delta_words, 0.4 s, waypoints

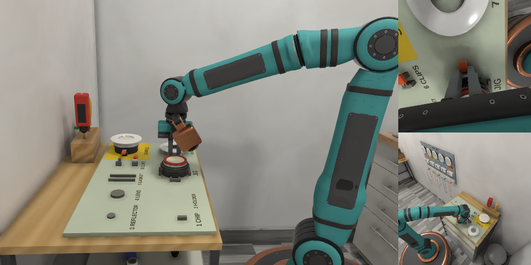R -60 377 921, 0 100 0, 99 0 11, 13. Camera 418, 2 30 95, 100 -6 0

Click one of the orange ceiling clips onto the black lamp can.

R right 0 tipaway 0 open 15
